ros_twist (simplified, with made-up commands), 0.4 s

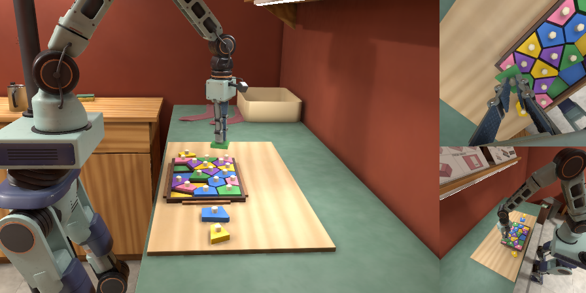R 464 165 111, 1 1 -100, -47 -88 -1, 14. Base. Camera 386 -1007 477, 6 94 -32, 100 -6 2

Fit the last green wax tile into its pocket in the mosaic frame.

twist: {linear: {x: -0.177, y: -0.083, z: -0.004}, angular: {x: -0.01, y: 0.01, z: -1.67}}
gripper: {position: 0.009}
cmd_vel: {linear: {x: 0.000, y: 0.000}, angular: {z: 0.000}}
